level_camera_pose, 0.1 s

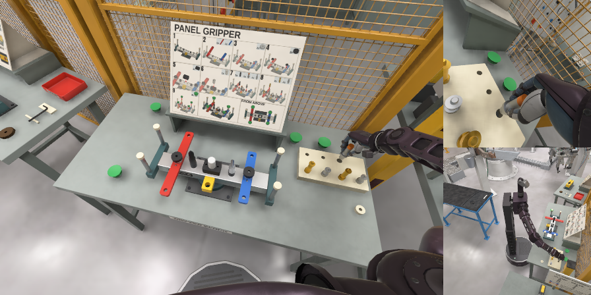R 445 606 410, 0 100 0, -21 0 98, 11, tips 12 25 104, 21 48 105, 5 48 105, -8 34 52, -17 34 47. Base. Head -8 55. Camera 691, 0 82 57, 100 0 0
R611652352500600500479500598011t500500500i500500500m500500500r500500500l500500500 B500500500 E500500

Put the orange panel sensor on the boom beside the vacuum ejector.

R604641347500600500468500595000t502514496i498493498m500493497r500500498l500500499 E501500
